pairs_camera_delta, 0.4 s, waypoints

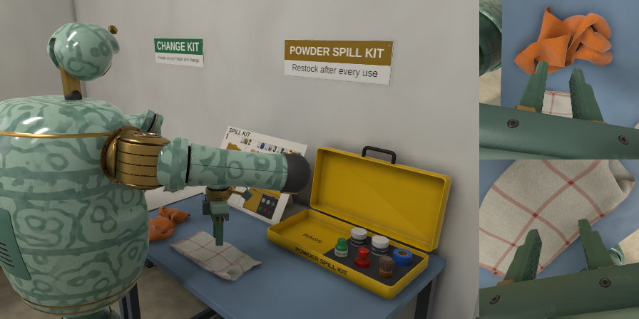R -62 227 1154, -1 97 24, 18 23 -96, 44. L -282 82 1332, 1 95 31, 73 -22 64, 26. Base. Camera 653, -2 -95 -31

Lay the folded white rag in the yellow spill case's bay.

R: position x=+4 y=-17 z=+36 rotation rx=+3.8 ry=-28.3 rz=-8.9 | L: position x=-23 y=-41 z=+39 rotation rx=+0.3 ry=+0.4 rz=+0.5 | base forward=+0 left=+0 turn_left=+0.0
